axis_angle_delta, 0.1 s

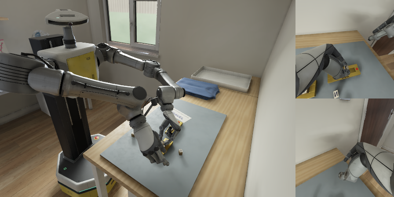R 765 -305 146, 51 27 -82, 46 -89 0, 26, tips 14 21 134, 16 80 136, 7 47 80, -11 44 71. L 716 -161 69, -24 -53 -81, -97 16 19, 5, tips 16 -35 135, 17 -64 135, 7 -48 68, -11 -46 61. Base. Camera 863 -708 622, -34 80 -50, 91 41 2

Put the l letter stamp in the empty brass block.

right position: 0.0 0.0 0.0; gripper: 2.6; thumb: 0.0 0.0 0.0; index: 0.0 0.0 0.0; middle: 0.0 0.0 0.0; ring: 0.0 0.0 -0.1
left position: 0.0 -0.6 -0.2; rotation: 0.02 -0.14 0.99 0.1; gripper: 0.0; thumb: 0.1 -1.2 -0.3; index: 0.2 1.1 -0.4; middle: 0.0 0.0 0.0; ring: 0.0 0.0 0.0
base: 0.0 0.0 0.0
